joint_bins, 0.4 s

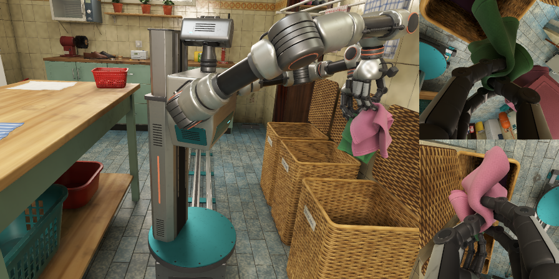R joints 127 18 -110 68 -59 85 16, 613 -62 977, 19 11 -98, -84 -49 -22, 5, tips 0 -11 143, 23 -1 144, 0 11 147, -23 -6 144. L joints 100 30 -80 76 -74 88 9, 605 88 900, 7 -36 -93, 76 -59 28, 0, tips 0 5 142, 23 13 140, 0 -13 149, -23 11 140. Torso joints 426. Base. Camera 385 -1014 1151, -28 89 -35, 95 31 4

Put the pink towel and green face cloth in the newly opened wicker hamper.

111 99 133 88 122 127 67 0 128 128 128 128 128 128 128 128 128 128 128 128 105 136 116 143 105 113 102 0 128 128 128 128 128 128 128 129 128 128 128 128 128 128 128 128
